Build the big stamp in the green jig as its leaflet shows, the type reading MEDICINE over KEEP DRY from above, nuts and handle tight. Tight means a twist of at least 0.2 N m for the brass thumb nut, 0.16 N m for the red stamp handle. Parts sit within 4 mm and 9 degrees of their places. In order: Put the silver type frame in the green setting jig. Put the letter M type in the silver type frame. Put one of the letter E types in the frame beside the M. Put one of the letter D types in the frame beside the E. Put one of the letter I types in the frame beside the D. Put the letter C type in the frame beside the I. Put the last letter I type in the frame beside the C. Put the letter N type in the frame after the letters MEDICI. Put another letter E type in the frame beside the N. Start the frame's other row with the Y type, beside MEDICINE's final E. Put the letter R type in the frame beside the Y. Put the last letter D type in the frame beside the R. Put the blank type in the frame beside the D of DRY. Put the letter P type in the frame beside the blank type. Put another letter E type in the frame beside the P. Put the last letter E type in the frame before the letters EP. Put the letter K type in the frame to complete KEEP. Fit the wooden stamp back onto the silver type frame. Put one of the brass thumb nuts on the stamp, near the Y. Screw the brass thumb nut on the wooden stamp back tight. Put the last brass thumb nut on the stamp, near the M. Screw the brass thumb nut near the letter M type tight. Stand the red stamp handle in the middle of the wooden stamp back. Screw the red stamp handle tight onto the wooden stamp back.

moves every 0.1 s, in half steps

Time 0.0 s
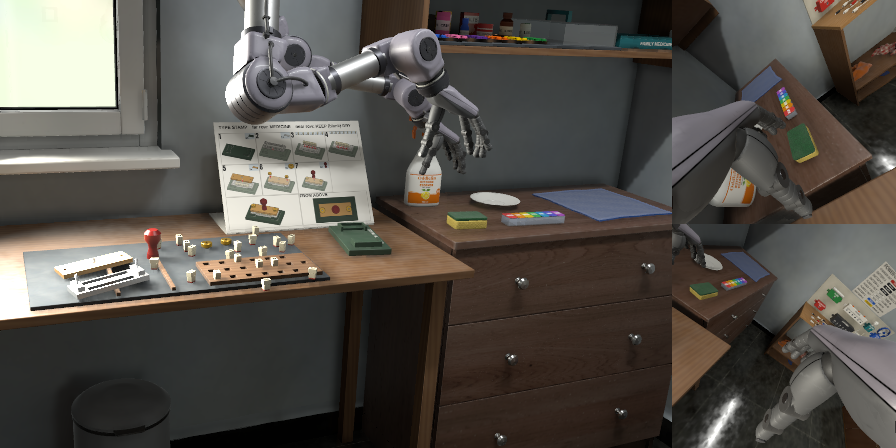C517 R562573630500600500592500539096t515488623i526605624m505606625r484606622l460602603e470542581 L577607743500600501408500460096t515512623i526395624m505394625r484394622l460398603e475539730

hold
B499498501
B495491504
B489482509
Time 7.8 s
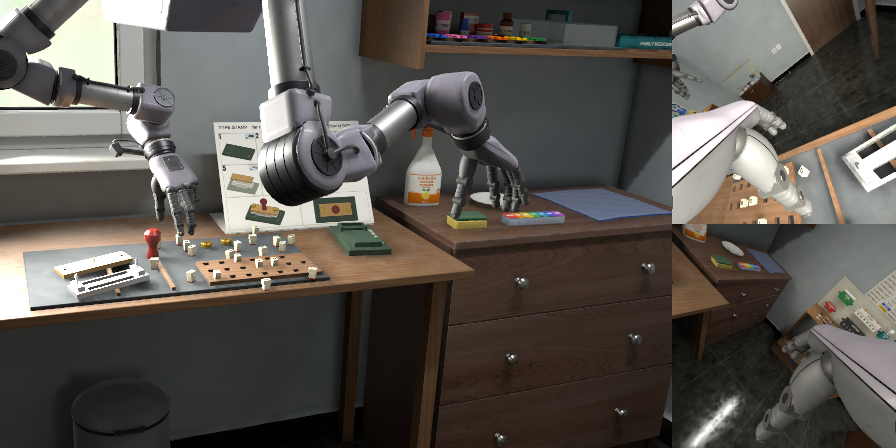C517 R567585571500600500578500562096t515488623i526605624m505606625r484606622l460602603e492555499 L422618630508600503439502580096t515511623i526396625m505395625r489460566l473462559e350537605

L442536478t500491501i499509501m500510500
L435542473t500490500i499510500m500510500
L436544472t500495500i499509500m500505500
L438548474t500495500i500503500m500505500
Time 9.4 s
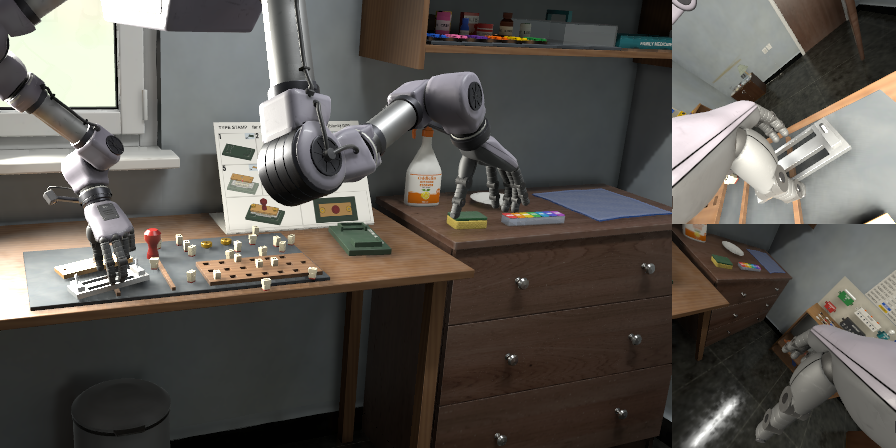C517 R567585571500600500578500562096t515488623i526605624m505606625r484606622l460602603e492555499 L393642618508600504439502579069t515495625i524411625m505411625r489460566l473462560e343529605

L503524493
L502522499
hold
L500504500
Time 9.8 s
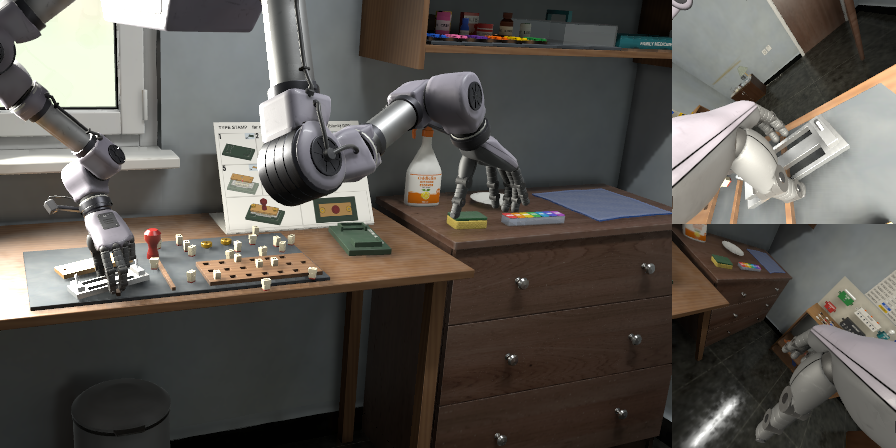C517 R567585571500600500578500562096t515488623i526605624m505606625r484606622l460602603e492555499 L394646617509600503440503580069t515495625i524411625m505411625r489460566l473462560e346532605

L500504500501500502500
Lm500500501
hold
Lt500499500i500502500m500502501
Lt500496500i499505500m500505501
Li499505500
Lt500496500i499505500
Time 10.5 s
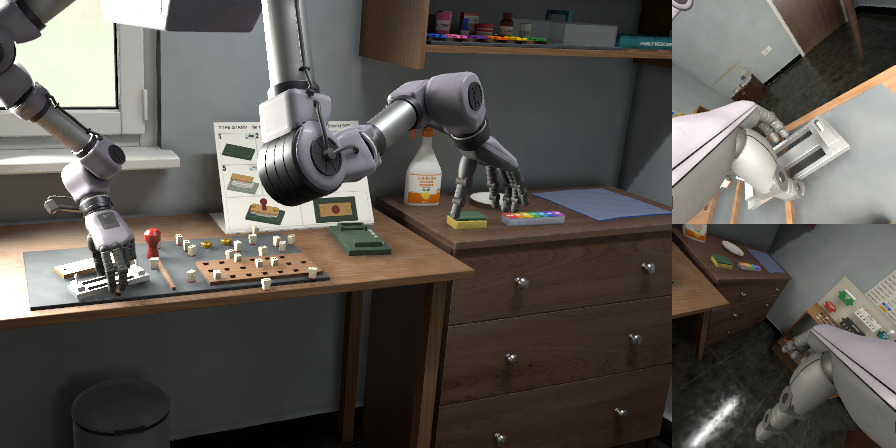C517 R567585571500600500578500562096t515488623i526605624m505606625r484606622l460602603e492555499 L394646617509600503440503580064t515493625i524416625m505412625r489460566l473462560e346532605

Lt500501500i500505500m500505501
Li500505500m500505500
Li500505500
Li500505500
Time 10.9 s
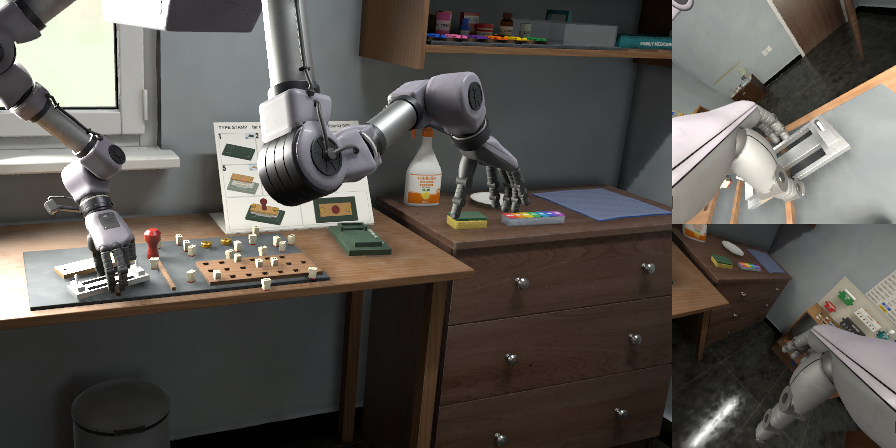C517 R567585571500600500578500562096t515488623i526605624m505606625r484606622l460602603e492555499 L394646617509600502440503580061t515494625i523422625m505413625r489460566l473462560e346532605

Li500501500m500505501
Li500499500
hold
Lm500505500
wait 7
Lm500501501
Lt500491500i500505500m500504500r500500499l500500499
Lt501480499i499509499m500509499r500500497l500500497
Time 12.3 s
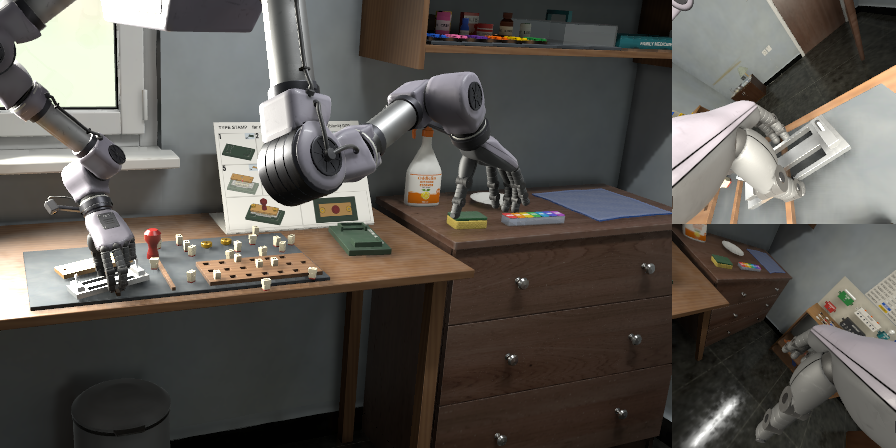C517 R567585571500600500578500562096t515488623i526605624m505606625r484606622l460602603e492555499 L394646617509600503440503580060t515493625i523422625m505414625r489460566l473462560e346532605

L499502503t501473497i499513498m500514498
L501490504i499514498r500500497l500500497
L507478510501496502500t502474495i498520496m500509499r500500497l500500498
L530470535498490501500r500500497l500500498
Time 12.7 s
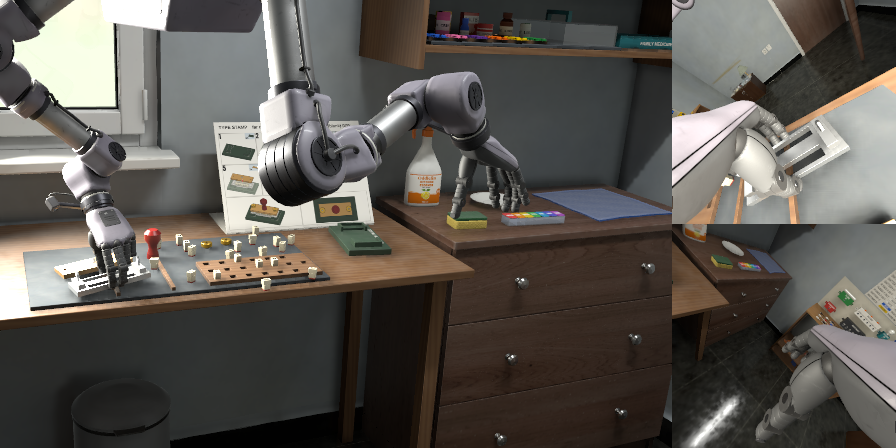C517 R567585571500600500578500562096t515488623i526605624m505606625r484606622l460602603e492555499 L394644617508600503440503580053t514489625i523421625m505420624r489460563l473462556e345531605

L554468565498482501500t503474495r500500497l500500498
L572472584498476501500t504474496r500499497l500500498
L577476588496474501500
L577478588496474501500r500499497l500499498
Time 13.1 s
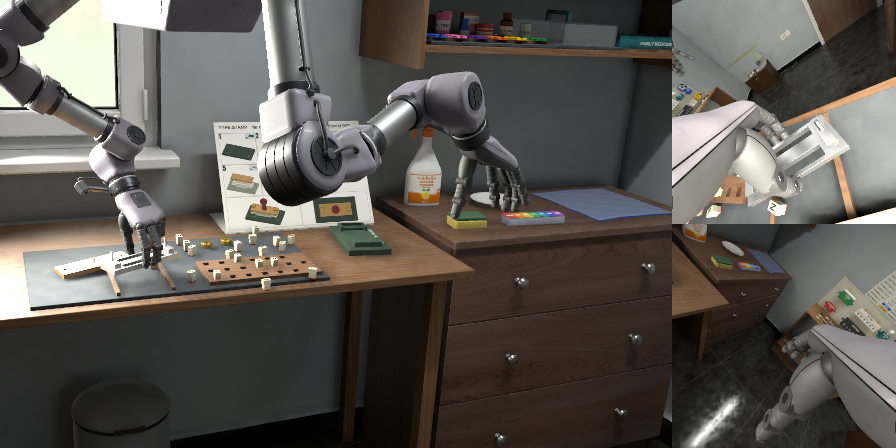C517 R567585571500600500578500562096t515488623i526605624m505606625r484606622l460602603e492555499 L408638634507600502427504568052t515489625i523422625m505421625r488459558l473462554e345534615

L579480592497472499500
L580482593497472499500
L579482592497472499500r500499499l500499499
L581482595497472499500
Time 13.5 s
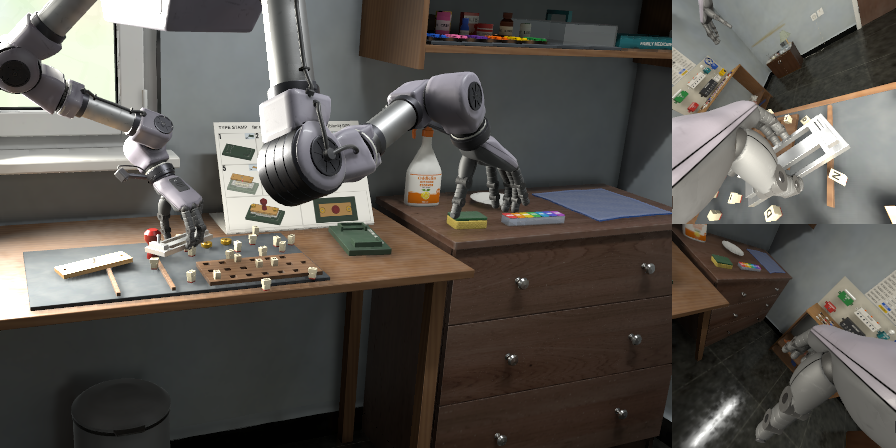C517 R567585571500600500578500562096t515488623i526605624m505606625r484606622l460602603e492555499 L426634655506600500414505551052t515489625i523422625m505421625r488458556l473461552e351542628

L579484592497472499500
L579486592497472499500
L580486593497472499500
L580488593497472499500
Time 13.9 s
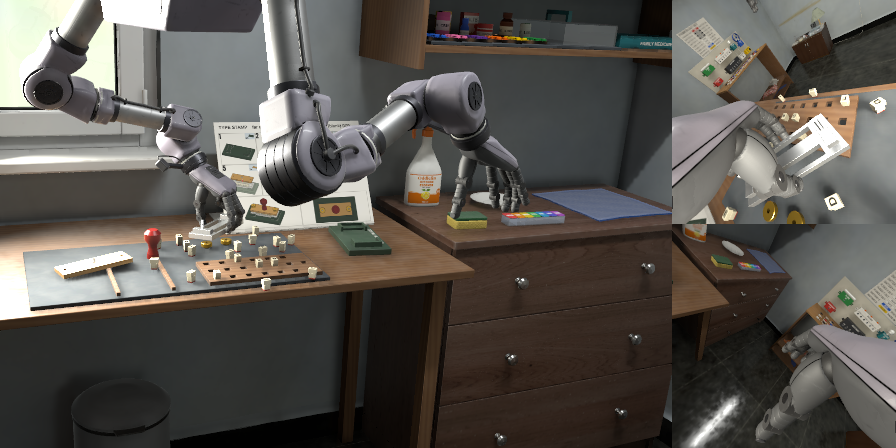C517 R567585571500600500578500562096t515488623i526605624m505606625r484606622l460602603e492555499 L443631675506600498405507532052t515489625i523422625m505421625r488458556l472460551e362551638

L581488595499472498500
L583490594499472498500
L578492590499472498500
L580492593499472498500
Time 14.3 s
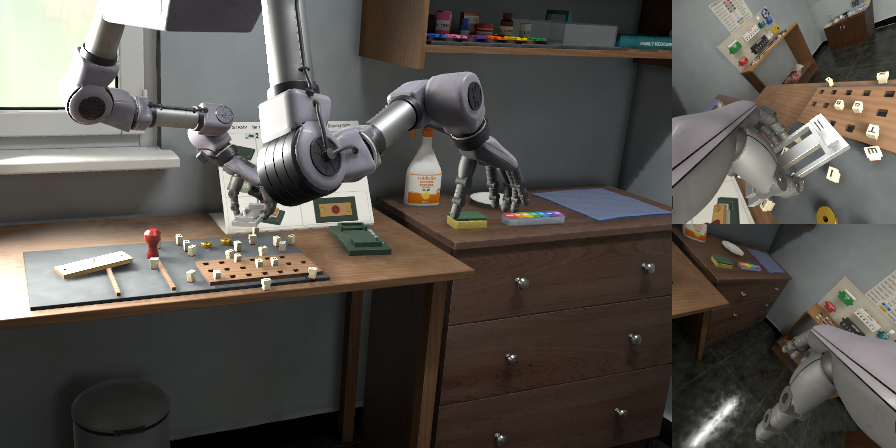C517 R567585571500600500578500562096t515488623i526605624m505606625r484606622l460602603e492555499 L461629696508600498401508511052t515489625i523422625m505421625r488458556l472460551e379559647

L580492593499472498500
L580494593499472498500
L580494593499472498500
L578496590499474498500
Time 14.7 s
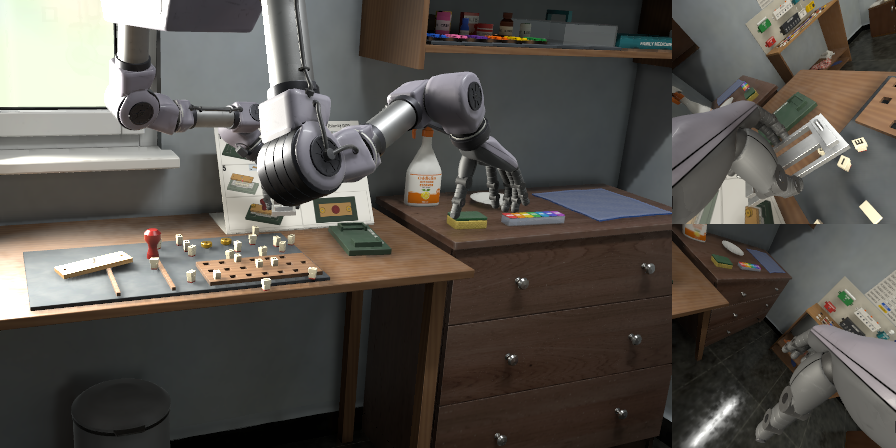C517 R567585571500600500578500562096t515488623i526605624m505606625r484606622l460602603e492555499 L479628717510599497401509489052t515489625i523422625m505421625r488458556l472460551e400561657

L570498581499476498500
L556498564500480500500
L537498542502486499500
L518500520
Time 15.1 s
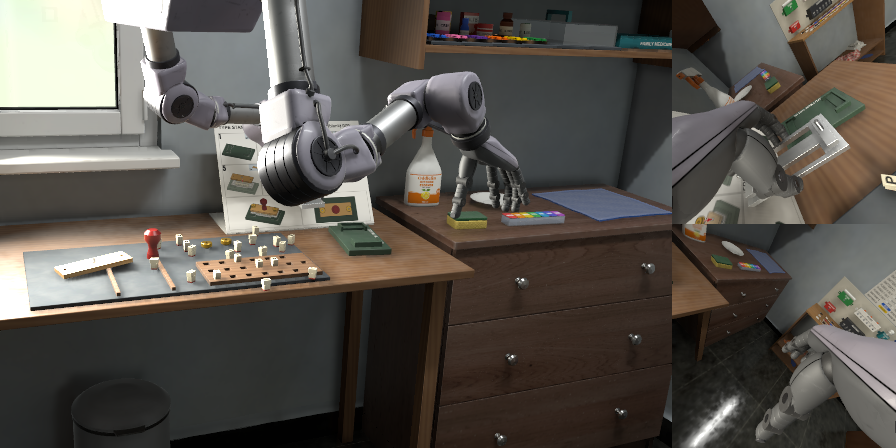C517 R567585571500600500578500562096t515488623i526605624m505606625r484606622l460602603e492555499 L491627731511599497404510474052t515489625i523422625m505421625r488458556l472460551e417558665

hold
hold
hold
hold
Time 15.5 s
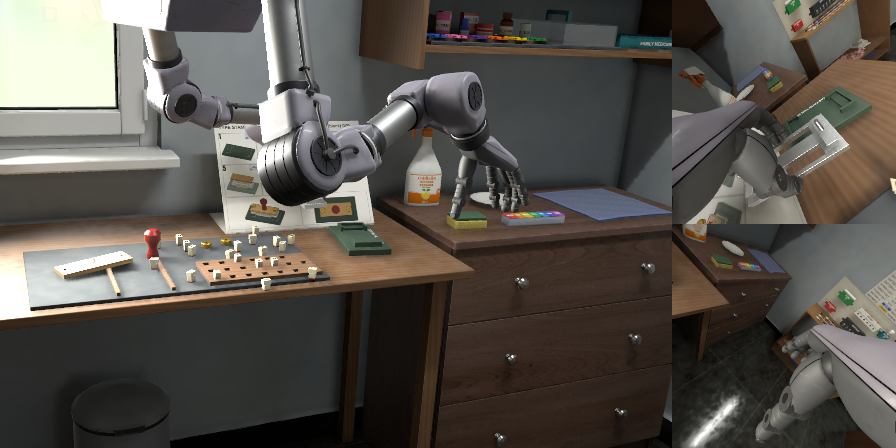C517 R567585571500600500578500562096t515488623i526605624m505606625r484606622l460602603e492555499 L492627731511599498404510474052t515489625i523422625m505421625r488458556l472460551e418558666

B500499500
B504492500
L500500500 B512480500
B520467499
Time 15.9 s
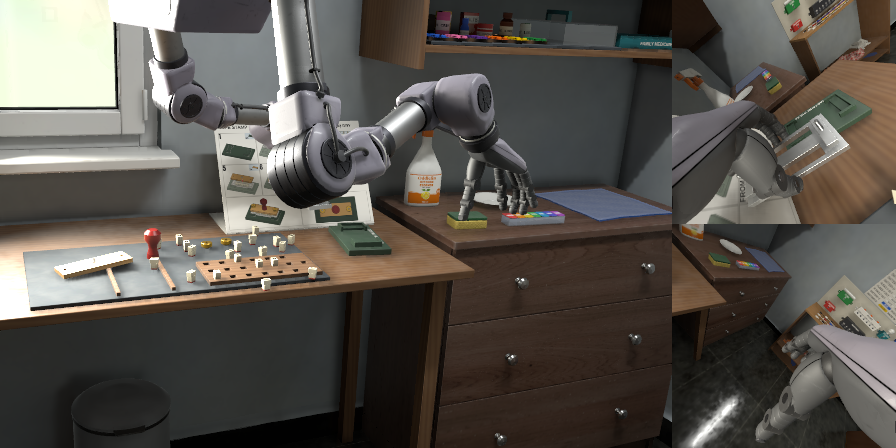C517 R573585568500600500578500562096t515488623i526605624m505606625r484606622l460602603e496555498 L497627729511599498404510474052t515489625i523422625m505421625r488458556l472460551e422558664

B525458499
B528454499
B527455499
B523460499
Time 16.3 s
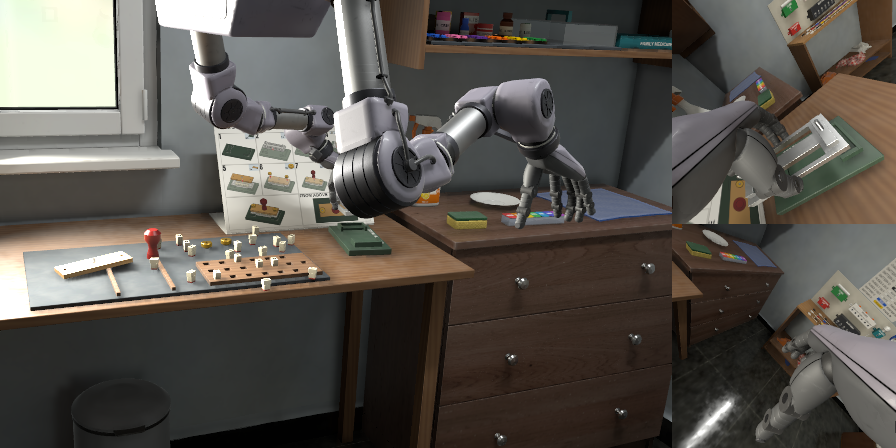C517 R595585560500600500578500562096t515488623i526605624m505606625r484606622l460602603e517555490 L520627721512599498404511474052t515489625i523422625m505421625r488458556l472460551e443558656

B516472499
B509486499
hold
hold
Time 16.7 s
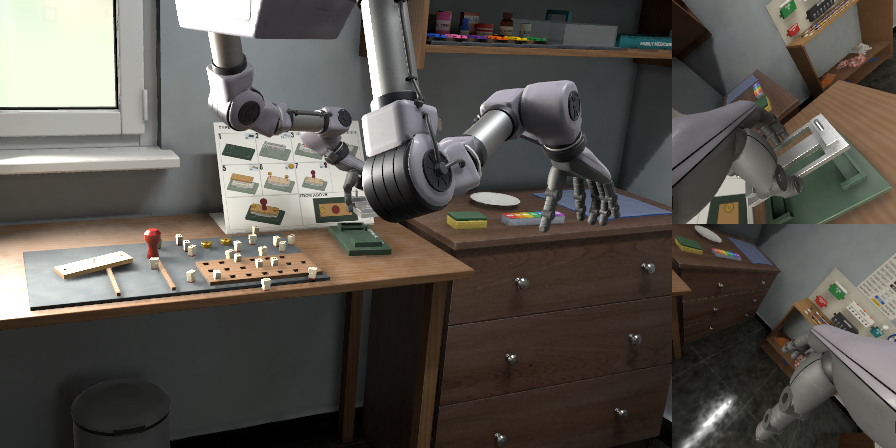C517 R601585557500600500579500562096t515488623i526605624m505606625r484606622l460602603e526555486 L526627719511599498404510475052t515489625i523422625m505421625r488458556l472460551e452558653

hold
hold
hold
hold
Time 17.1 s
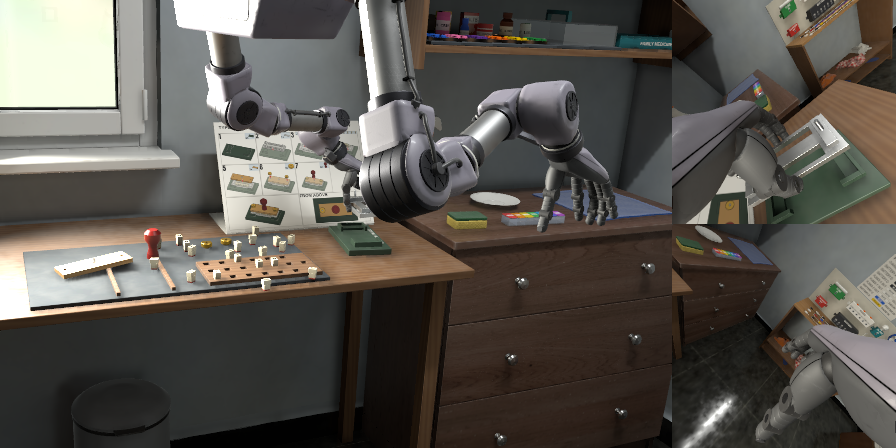C517 R600585557500600500579500562096t515488623i526605624m505606625r484606622l460602603e525555486 L526627719511599498404510475052t515489625i523422625m505421625r488458556l472460551e452558653

L500510500
L498524501
L498538501t504473496r500499500l500499499
L498544501
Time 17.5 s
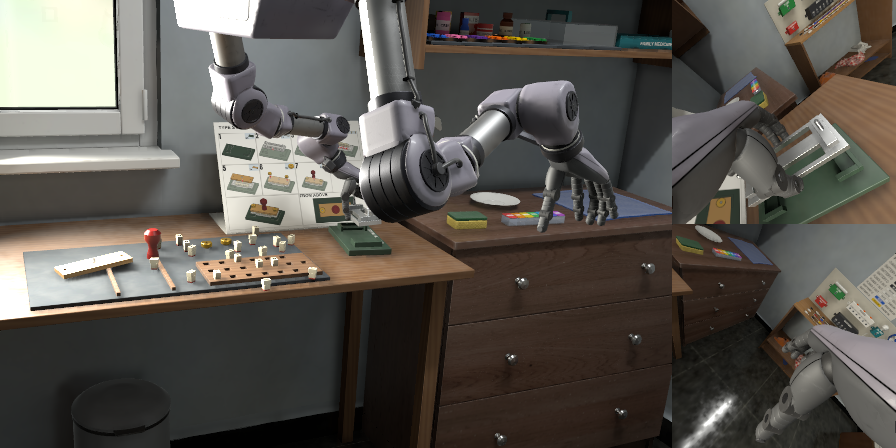C517 R601585557500600500579500562096t515488623i526605624m505606625r484606622l460602603e525555486 L525634719511599497404510475052t515489625i523422625m505421625r488457556l472460551e454558654

L498540501
L498528501
L500512500
L501502502
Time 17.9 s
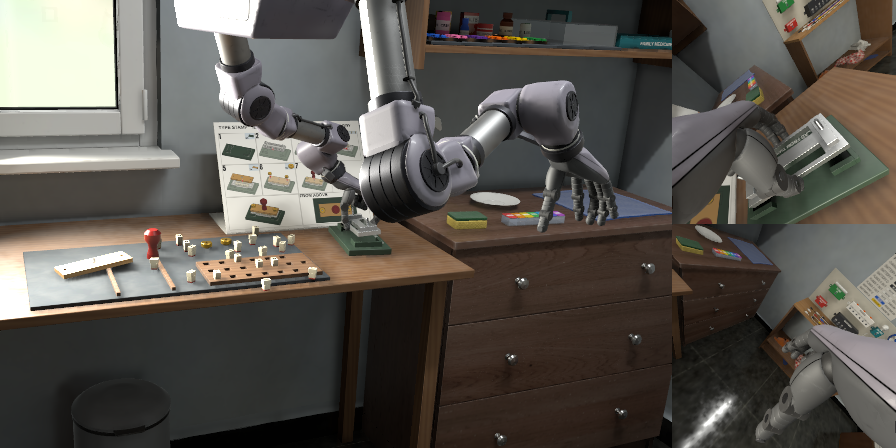C517 R601585557500600500579500562096t515488623i526605624m505606625r484606622l460602603e525555486 L525639718512599498404511475052t516489625i523422625m505421625r488457556l472460551e458556656

hold
hold
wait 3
L499498503
hold
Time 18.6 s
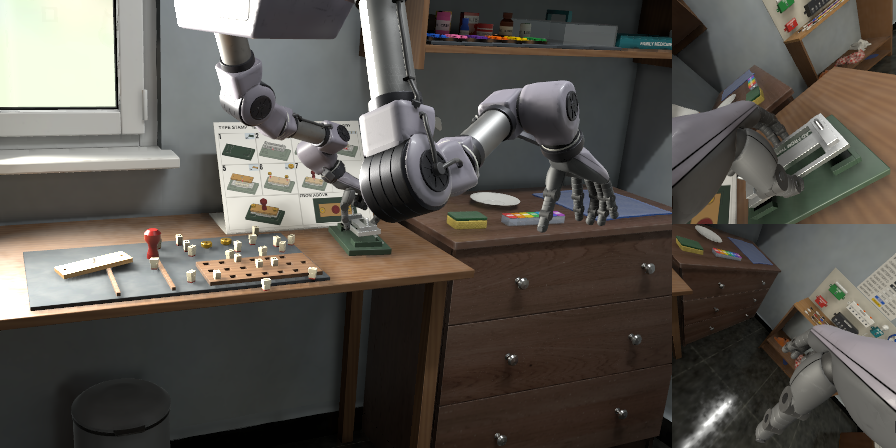C517 R601585557500600500579500562096t515488623i526605624m505606625r484606622l460602603e525555486 L525639719511599498404510475052t516489625i523422625m505421625r488457556l472460551e458556656

hold
L500500500
hold
L501502502
L504508502501502502500t502473496m500507499
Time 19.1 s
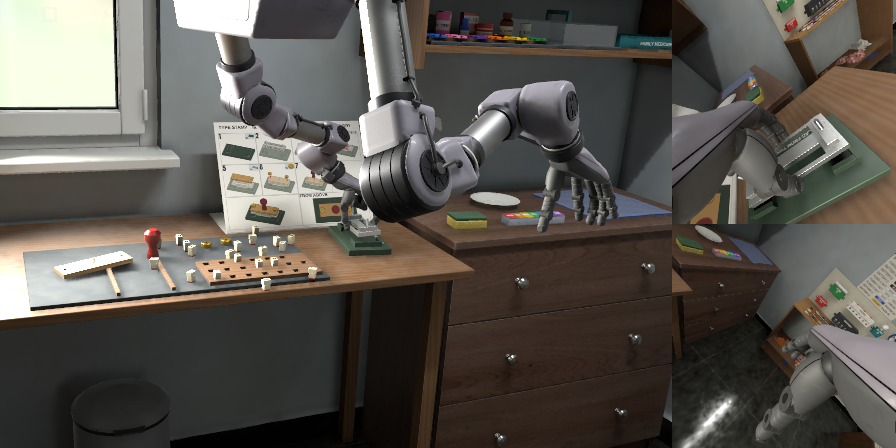C517 R601585557500600500579500562096t515488623i526605624m505606625r484606622l460602603e525555486 L525640719511599498404510475052t516489625i523422625m505421625r488457556l472460551e458556656

L503510501
L503508501501502502500
L499504503
L498500508
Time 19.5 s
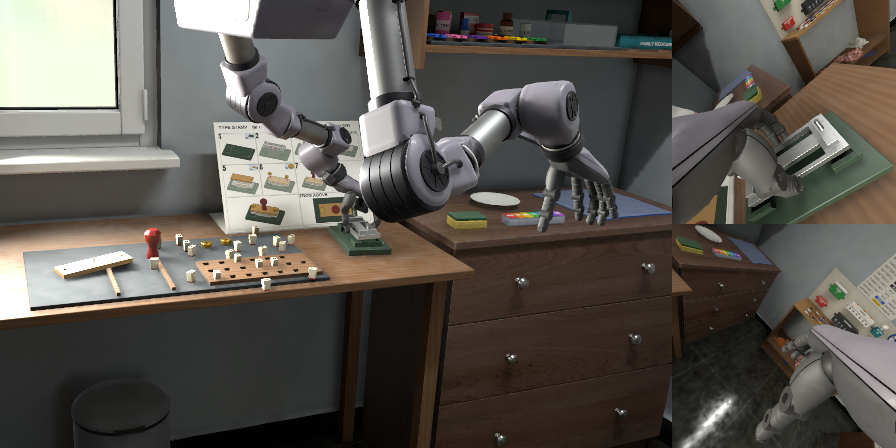C517 R601585557500600500579500562096t515488623i526605624m505606625r484606622l460602603e525555486 L526642720510599498403510476052t515489625i523422625m505421625r488457556l472460551e461555657

L497502507503500501500
L499504503508498502500
L498506501509498503500
L496502501
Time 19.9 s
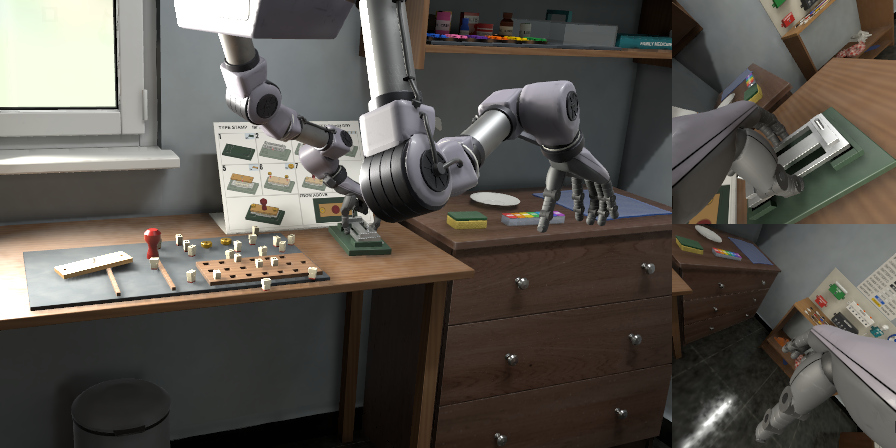C517 R601585557500600500579500562096t515488623i526605624m505606625r484606622l460602603e525555486 L526643720509600502403509476052t516489625i523422625m505421625r488457556l472460551e461555656

L494498502
L491500501
L494502502501500504500
L499506503498500511500
